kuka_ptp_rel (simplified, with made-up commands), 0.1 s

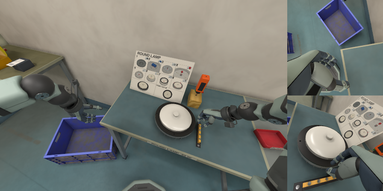R joints 149 25 -38 120 -40 -19 -46, 392 -319 946, -21 27 -94, 92 39 -9, 3, tips 13 28 105, 13 51 105, 5 36 63, -8 34 55. L joints 130 54 60 118 69 -18 80, 457 204 1002, 28 -71 -65, 10 -65 75, 56, tips 13 -5 104, 17 -74 105, 3 -74 105, -11 -74 102. Torso joints 722. Base. Camera 134 -5 1456, 68 -5 -73, -7 -100 0

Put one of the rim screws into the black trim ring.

R: PTP_REL {A1 -0.09, A2 0.04, A3 -0.50, A4 0.28, A5 -0.91, A6 -0.60, A7 -4.14}
R: GRIP(3.7)
L: GRIP(55.6)
